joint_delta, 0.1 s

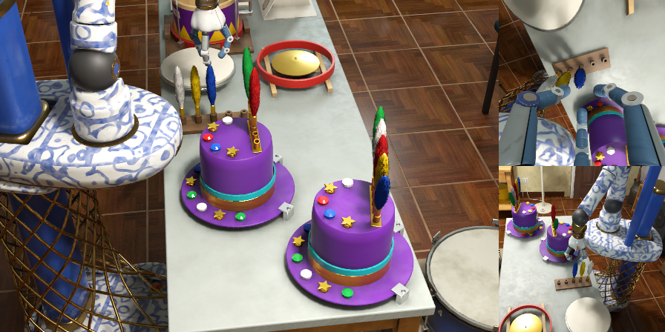R joints -88 19 -30 120 14 44 78, 240 335 232, 0 0 -100, 87 -49 0, 42, tips 0 -29 146, 25 14 147, -25 14 146. Torso joints 587. Base. Camera 685 -1323 1260, -16 75 -64, 98 19 -2

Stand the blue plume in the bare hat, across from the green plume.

R505510505503508489493501t500500500i500500500m501499500 B500500500
